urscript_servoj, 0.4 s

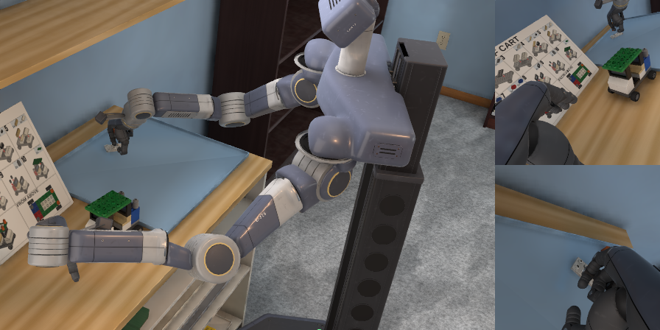R joints 28 56 -63 73 11 -97 81, 609 -263 58, 1 -1 -100, 57 -82 2, 13, tips 17 27 107, 18 67 108, 7 43 74, -10 40 66, -22 39 60. L joints 42 73 -38 33 90 -101 -67, 583 336 170, -11 -34 -94, -50 83 -24, 96, tips 15 12 123, 21 -106 124, 4 -106 125, -13 -107 122, -28 -104 102. Torso joints 487. Base. Camera 258 1388 1098, -1 -85 -53, -99 -5 11
servoj([0.4963, 0.9820, -1.1014, 1.2684, 0.1891, -1.6903, 1.4080]) # right
rq_move(220) # right
set_thumb([0.017, 0.027, 0.107]) # right
set_index([0.018, 0.067, 0.108]) # right
set_middle([0.007, 0.043, 0.074]) # right
set_ring([-0.010, 0.040, 0.066]) # right
set_little([-0.022, 0.039, 0.060]) # right
servoj([0.7284, 1.2804, -0.6557, 0.5751, 1.5763, -1.7661, -1.1730]) # left
rq_move(0) # left
set_thumb([0.015, 0.012, 0.123]) # left
set_index([0.021, -0.106, 0.124]) # left
set_middle([0.004, -0.106, 0.125]) # left
set_ring([-0.013, -0.107, 0.122]) # left
set_little([-0.028, -0.104, 0.102]) # left
set_torso([0.487])
set_base([0.000, 0.000, 0.0000])

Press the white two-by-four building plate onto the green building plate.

servoj([0.5564, 1.0024, -1.0702, 1.0805, 0.1754, -1.5489, 1.3854]) # right
set_thumb([0.018, 0.027, 0.107]) # right
set_middle([0.006, 0.043, 0.074]) # right
set_ring([-0.010, 0.040, 0.067]) # right
set_little([-0.021, 0.039, 0.060]) # right
set_base([0.000, 0.000, 0.0004])
